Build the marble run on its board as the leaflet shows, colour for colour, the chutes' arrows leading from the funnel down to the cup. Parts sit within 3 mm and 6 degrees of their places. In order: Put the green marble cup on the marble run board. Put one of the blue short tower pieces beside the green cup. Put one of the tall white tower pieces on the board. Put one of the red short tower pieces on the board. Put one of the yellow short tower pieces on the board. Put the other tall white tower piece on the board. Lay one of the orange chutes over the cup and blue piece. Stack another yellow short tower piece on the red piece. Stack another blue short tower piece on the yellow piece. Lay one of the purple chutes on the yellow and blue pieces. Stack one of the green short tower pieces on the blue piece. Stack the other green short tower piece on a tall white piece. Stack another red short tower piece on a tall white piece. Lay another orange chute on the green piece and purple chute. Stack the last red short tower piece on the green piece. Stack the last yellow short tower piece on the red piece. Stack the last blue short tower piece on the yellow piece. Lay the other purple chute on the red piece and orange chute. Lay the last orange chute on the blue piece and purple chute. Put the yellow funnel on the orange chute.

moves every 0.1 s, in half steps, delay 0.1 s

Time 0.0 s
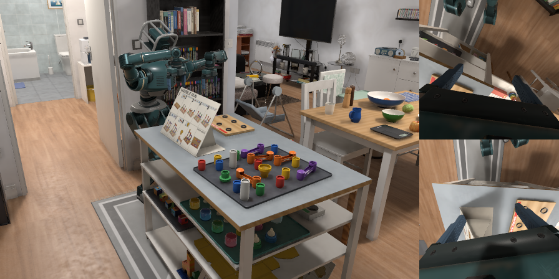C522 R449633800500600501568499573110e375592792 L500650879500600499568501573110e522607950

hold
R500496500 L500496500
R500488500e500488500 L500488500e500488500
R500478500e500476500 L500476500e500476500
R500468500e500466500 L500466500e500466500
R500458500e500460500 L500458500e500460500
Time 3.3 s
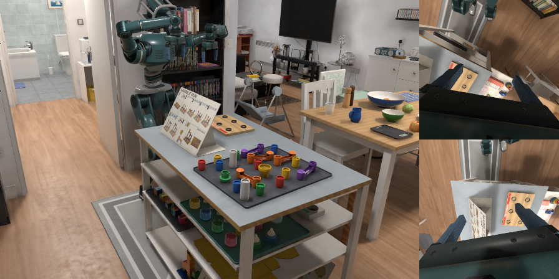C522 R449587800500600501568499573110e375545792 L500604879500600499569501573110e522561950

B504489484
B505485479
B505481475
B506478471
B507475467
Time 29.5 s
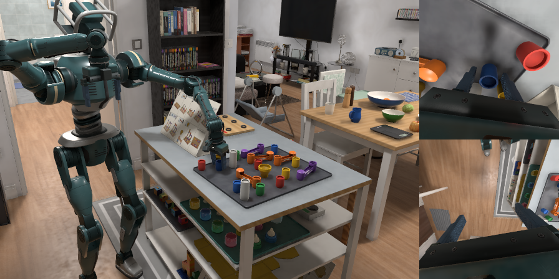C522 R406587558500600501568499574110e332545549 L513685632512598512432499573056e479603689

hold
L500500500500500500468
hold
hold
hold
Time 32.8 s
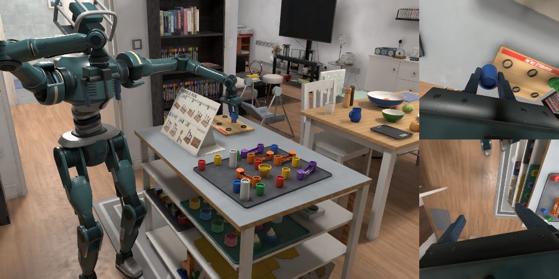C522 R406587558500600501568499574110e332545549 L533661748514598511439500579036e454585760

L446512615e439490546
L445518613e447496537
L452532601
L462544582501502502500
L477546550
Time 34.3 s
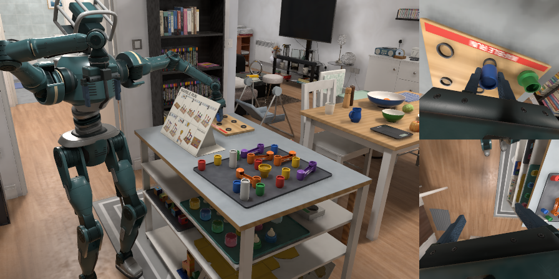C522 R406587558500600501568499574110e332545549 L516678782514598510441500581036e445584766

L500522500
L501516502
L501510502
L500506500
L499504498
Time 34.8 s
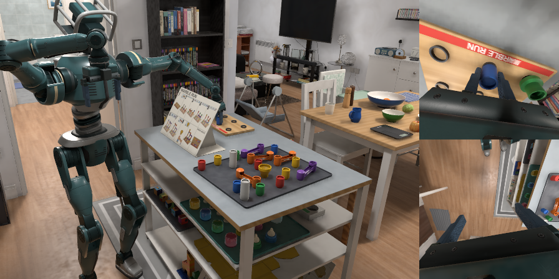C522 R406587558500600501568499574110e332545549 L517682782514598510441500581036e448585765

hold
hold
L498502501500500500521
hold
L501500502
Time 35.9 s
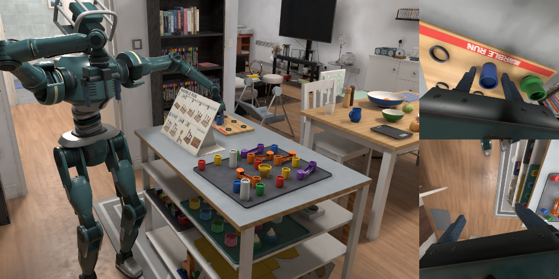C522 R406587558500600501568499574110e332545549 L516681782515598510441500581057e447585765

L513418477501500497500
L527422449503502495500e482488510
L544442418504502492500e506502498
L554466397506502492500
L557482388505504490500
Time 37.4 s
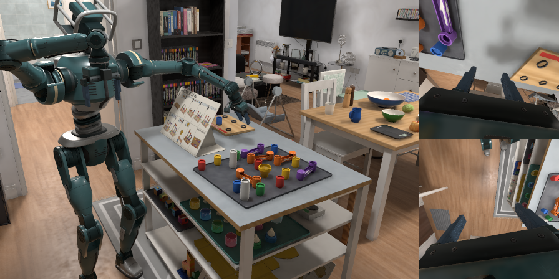C522 R406587558500600501568499574110e332545549 L551657705541588523448501586057e473589736

L498490376507502489500
L484494379507502489500
L471496381507504489500
L457496386507504489500e517504427
L449498386505504490500e514502423
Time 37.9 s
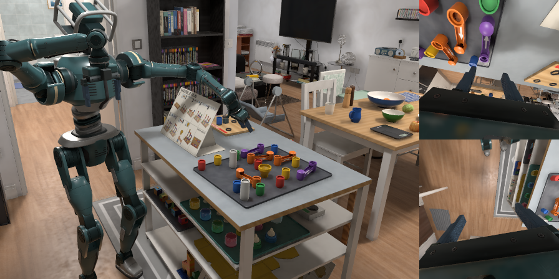C522 R406587558500600501568499574110e332545549 L547655672550582528451501587057e480592715

L447498387506502492500
L448506395504502494500
L452516407503502495500
L464524430503500497500
L480530460
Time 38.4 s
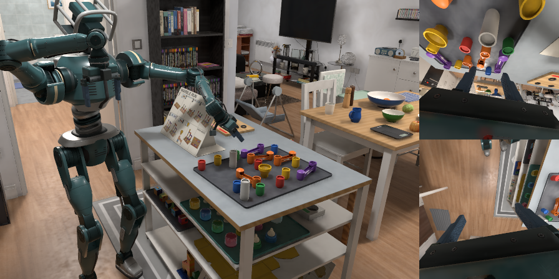C522 R406587558500600501568499574110e332545549 L533657643556577530452500588057e481596694

L492526484
Le499500496
L500504500
L500500500
hold
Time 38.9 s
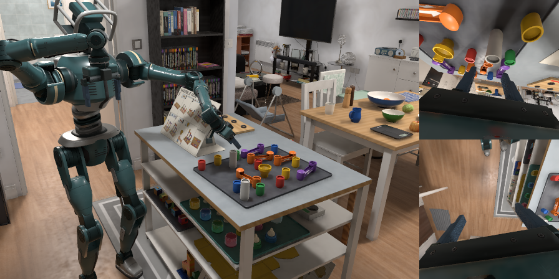C522 R406587558500600501568499574110e332545549 L532661640556577531452500588057e480597691

hold
L501526504
L502552506
L501566504
L500564500499502498500
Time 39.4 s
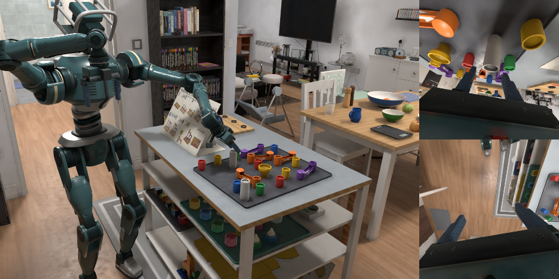C522 R406587558500600501568499574110e332545549 L532670640556577531452500588057e479601690

L500552500
L500534500e496510489
L499516498
L500504500
hold
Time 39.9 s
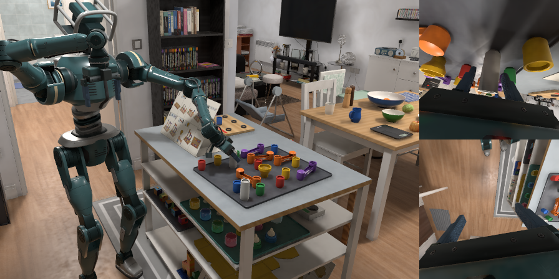C522 R406587558500600501568499574110e332545549 L532678640557576531453500588057e478605688

L500500500500500500468
hold
hold
hold
hold
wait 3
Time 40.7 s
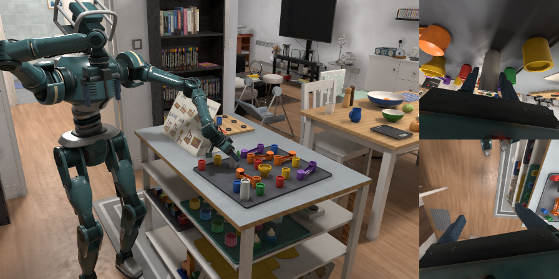C522 R406587558500600501568499574110e332545549 L532678640557576531453500588037e478605688

hold
hold
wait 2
L500474500
L504448505
L515426525501496502500
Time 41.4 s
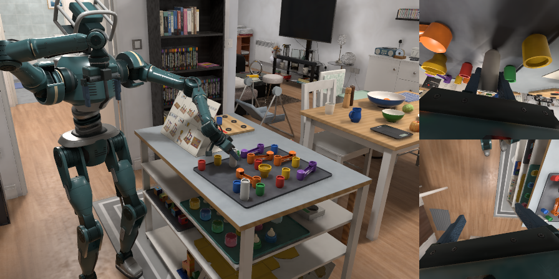C522 R406587558500600501568499574110e332545549 L532674640557576530453500588035e478604688

L528422552501494502500
L546438580498492501500
L557462601498492501500e507472570
L565478611501492502500e500478568
L564486616501490502500e496486563
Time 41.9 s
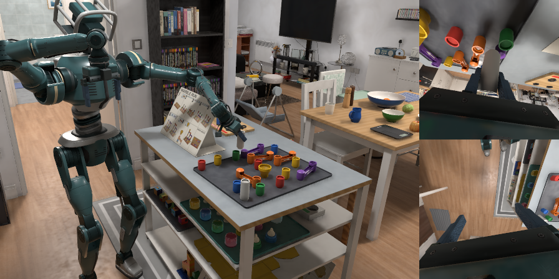C522 R406587558500600501568499574110e332545549 L545658663554577534447500585035e481594707

L561492619500490500500e494490559
L555490621500490500500
L545490620498488501500
L538492626498488501500
L529494630500488500500
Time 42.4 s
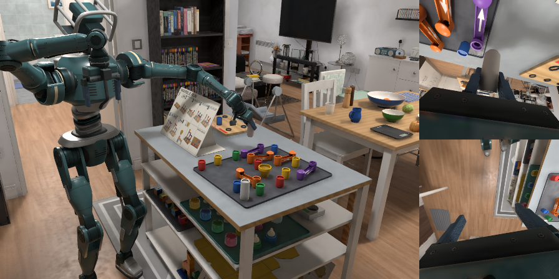C522 R406587558500600501568499574110e332545549 L559656696549578538438500579035e478592723

L517494632500488500500
L504498632500488500500
L495498630500486500500
L484498628502486499500e469484559
L474500629502488499500
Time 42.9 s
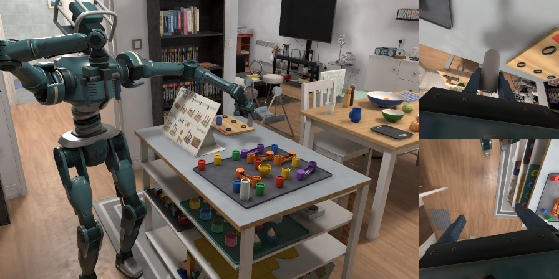C522 R406587558500600501568499574110e332545549 L559655733544578544429500570035e471590740

L467502627500488500500
L461504627501488502500
L457502624500488500500
L457502622500488500500
L455502625502488499500
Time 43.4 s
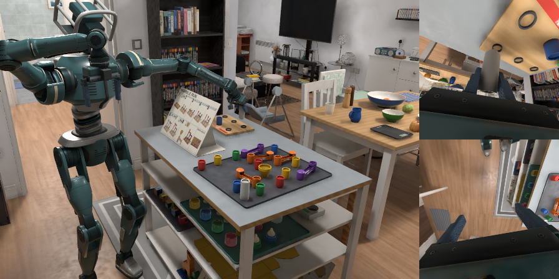C522 R406587558500600501568499574110e332545549 L548656767539578549422500562035e459586755

L456504627502488499500
L457504624502490499500
L457502624502490499500e469494527
L457502622500492500500e474500523
L457508622500492500500
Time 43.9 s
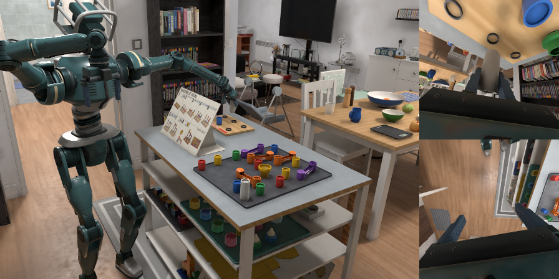C522 R406587558500600501568499574110e332545549 L536658802534577554416500554035e450583763

L461520610500494500500
L467530596502496499500
L480534560
L492532526500498500500
L498522507
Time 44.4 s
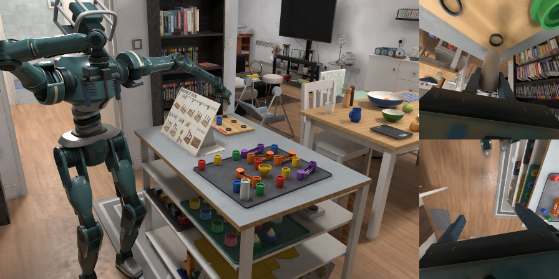C522 R406587558500600501568499574110e332545549 L529665822533577555414500551035e453586760

L501510502
hold
L498500501
hold
hold
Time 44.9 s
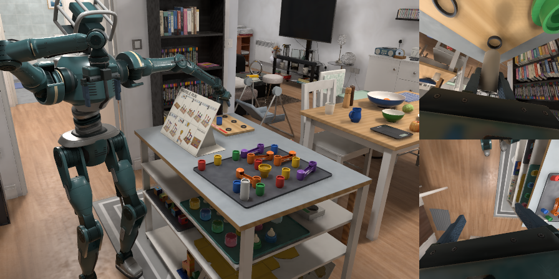C522 R406587558500600501568499574110e332545549 L529667823533577555414500551035e455587759

L497510499501500497500
L497522499504500494500
L497530499
L499530498
L500524500
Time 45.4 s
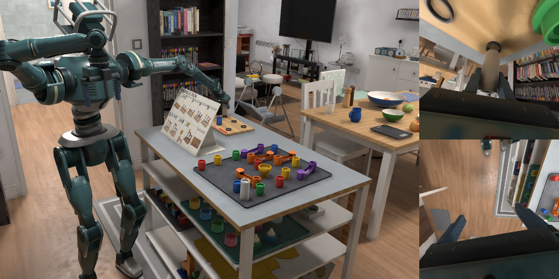C522 R406587558500600501568499574110e332545549 L528672822535575557414501551035e458589756

L500516500
L498512501
L498508501
L500506500
hold
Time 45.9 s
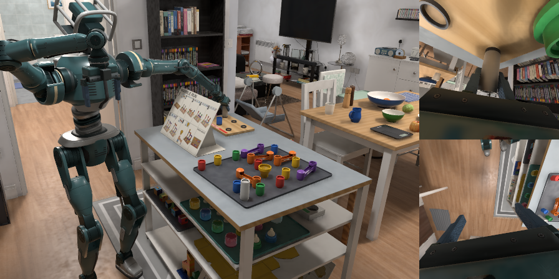C522 R406587558500600501568499574110e332545549 L528675822535575557414501551035e460591754

hold
L501502502
hold
hold
hold
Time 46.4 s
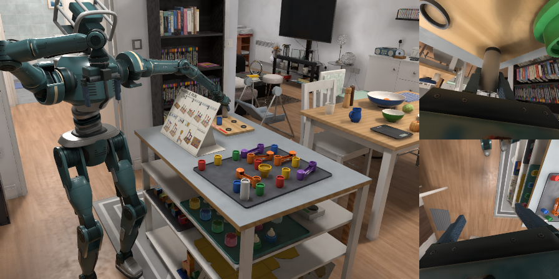C522 R406587558500600501568499574110e332545549 L528675822535575556414501551035e460591754

L500500500
hold
hold
hold
L500500500500500500521
hold
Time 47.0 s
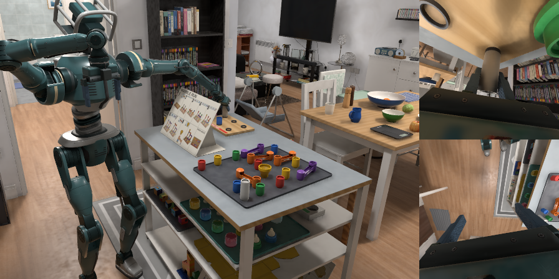C522 R406587558500600501568499574110e332545549 L528675822534575557414501551035e460591754

hold
hold
hold
L500488500
L498468501
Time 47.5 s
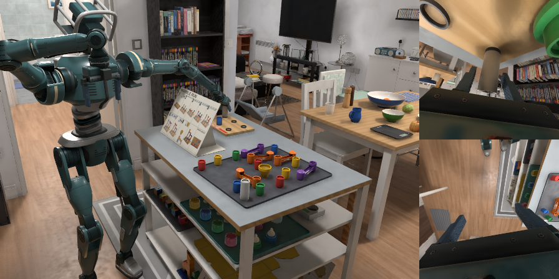C522 R406587558500600501568499574110e332545549 L528674822534575557414501551056e459590755

Re500500500 L499446490499504503500e453460543
L501424470499512509500e440454548
L507424441499520517500e447454537
L513450401497528522500e465468522
L517480374496536527500
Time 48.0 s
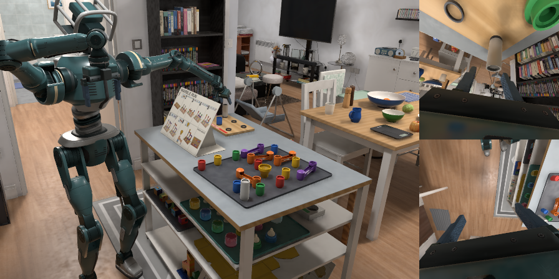C522 R406587558500600501568499574110e332545549 L529658813534579552420494560056e446580765

L516498366495542529500
L515506362494548532500
L515508362493552530500
L514508360491556530500
L513506363491558528500
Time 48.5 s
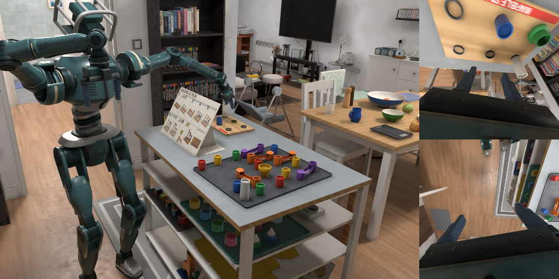C522 R406587558500600501568499574110e332545549 L534657777530589534457481588056e449580764

L514506360490562527500
L514506360489566523500
L513504363489566518500
L514502365488566515500
L514502365487566513500
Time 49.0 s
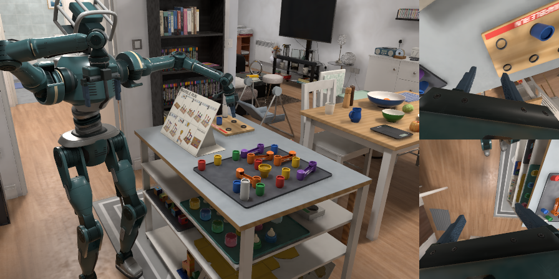C522 R406587558500600501568499574110e332545549 L537657742524596512513485598056e455583758

L513502363486564509500
L514502365487562504500
L513500363485560501500
L514500367485556499500e540514444
L514500367486552496500e542516435
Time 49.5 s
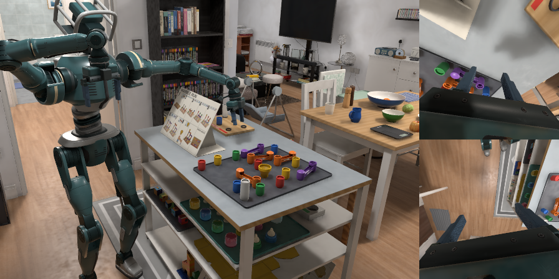C522 R406587558500600501568499574110e332545549 L541658701517597485571499571056e469590743

L517498368487546494500e540520430
L513502375490540495500e533522428
L510500393492530494500e528516434
L507500420494520496500
L506498449495512497500
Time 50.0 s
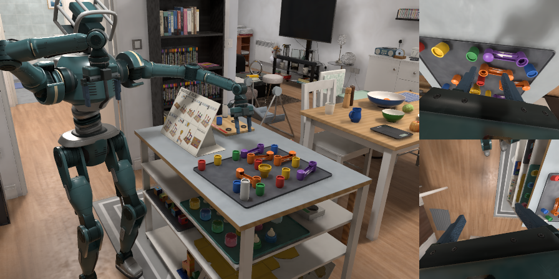C522 R406587558500600501568499574110e332545549 L545658668512595470592501539056e477595725

hold
L501500497
hold
hold
B504499499
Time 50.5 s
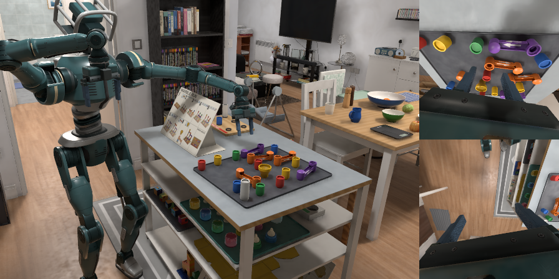C522 R406587558500600501568499574110e332545549 L546657664512594468593501536056e478595723

B515496497
B530491494
B543487492
B549485491
B549486491
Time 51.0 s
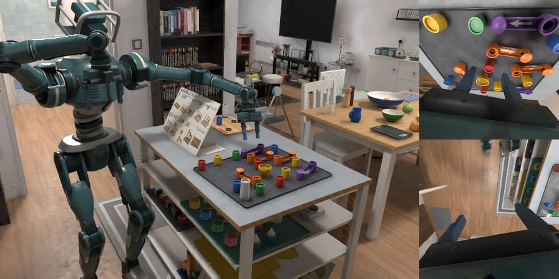C522 R413587541500600501569499572110e339545534 L555657644511594468594501534056e488595705

B542488492
B530491494
B515495497
L497496503499500498500 B509498498
B517496497
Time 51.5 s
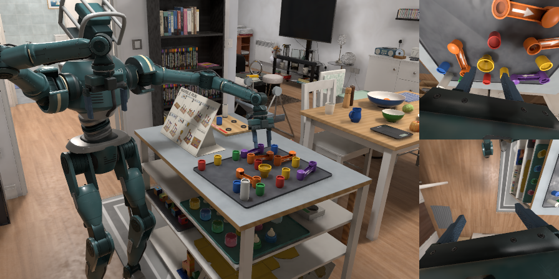C522 R418587527500600501571499571110e344545522 L562657627511594468595500532056e497595689

B532492493
L504506492 B545489490
B551488489
B551488490
B543490491
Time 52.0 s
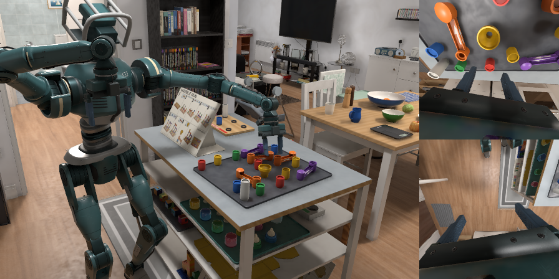C522 R427587505500600501573499568110e352545502 L574657601510594467596500529056e510595665

B529493494
B512497497
hold
hold
hold
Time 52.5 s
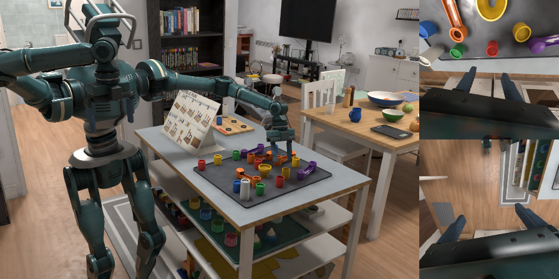C522 R429586499500600501574499567110e355545496 L577657592510594467596500528056e515595657

hold
hold
hold
hold
hold
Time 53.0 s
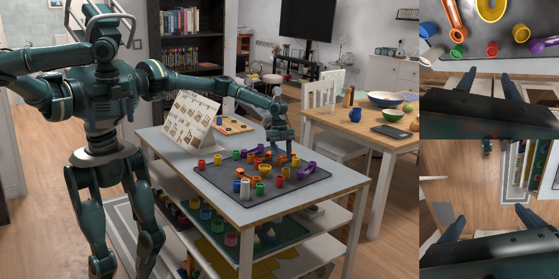C522 R429587499500600501574499567110e355545496 L577657592510594467596500528056e515595657

L500514500503474501500
L501526502504448501500
L501528504502438499500
L503528503499434498500
L503532503499438498500
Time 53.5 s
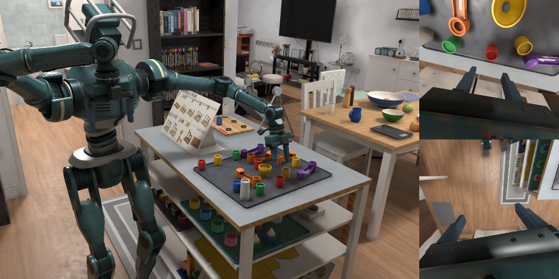C522 R429587498500600501574499567110e355545496 L578663592522594476575500566056e514596658

L501538502497448499500
L501538502497468499500
L500534500
L500520500
hold
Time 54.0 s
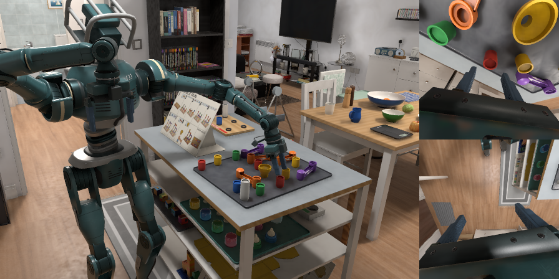C522 R429587498500600501574499567110e355545496 L578672592528594481556500583056e514599656

L501502502
hold
L500500500
hold
L500502500
L502518499
L503538497e499508485
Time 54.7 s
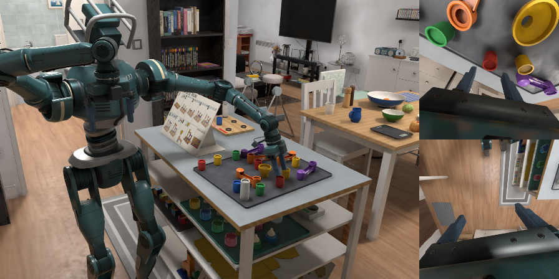C522 R429587498500600501574499567110e355545496 L578673593528594481556500583056e514600656

L501548497
L500548500
L500540500
L500526500
hold
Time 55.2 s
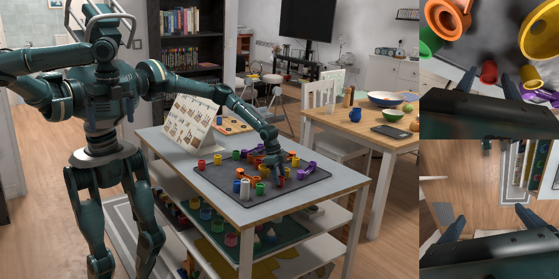C522 R429587498500600501574499567110e355545496 L579684592528594481556500583056e514604652

L500502500
hold
L500500500500500500468
hold
hold
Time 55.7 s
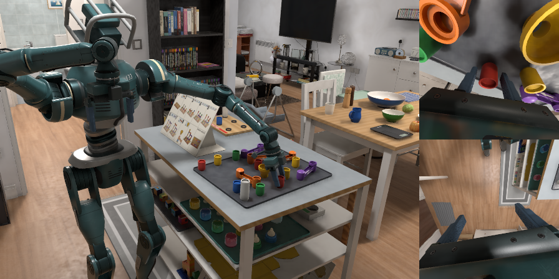C522 R429587498500600501574499567110e355545496 L579685592528594481556500583043e514604652

hold
hold
hold
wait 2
L500476500500498500500
L499450504500496500500
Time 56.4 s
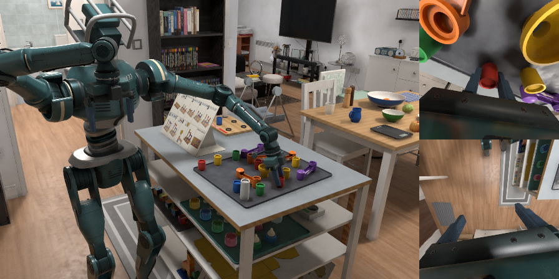C522 R429587498500600501574499567110e355545496 L578683592528594481556500583035e514604652

L497430522499490503500
L491424549500480506500
L484440585501472508500
L478464611499468511500
L474486625500462513500
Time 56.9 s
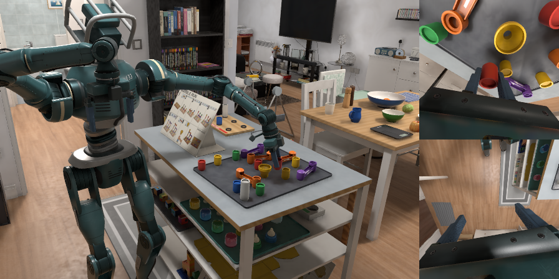C522 R429587498500600501574499567110e355545496 L575667610527595486538503593035e511594670

L474496629500458513500
L476498628501456510500
L475498627501454510500
L475500627503452509500
L476500628504448507500
